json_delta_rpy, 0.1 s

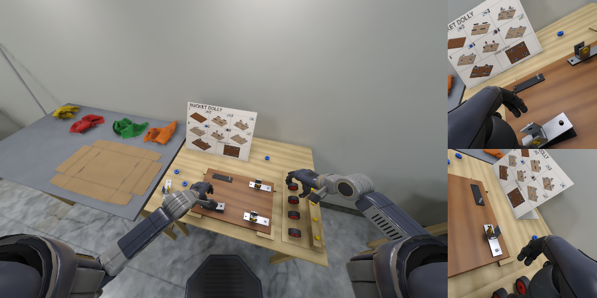R 408 -308 160, 1 1 -100, 91 42 1, 54, tips 15 13 125, 24 81 126, 6 81 125, -10 40 66, -22 39 60. L 386 71 103, -2 -18 -98, -99 17 -1, 51, tips 15 -14 124, 24 -80 126, 7 -80 125, -10 -40 66, -21 -39 59. Base. Head 0 49. Camera 110 -1 758, 66 0 -75, 0 -100 0

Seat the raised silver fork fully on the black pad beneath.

{"left": {"position": {"x": 0.0, "y": 0.0, "z": -5.9}}}
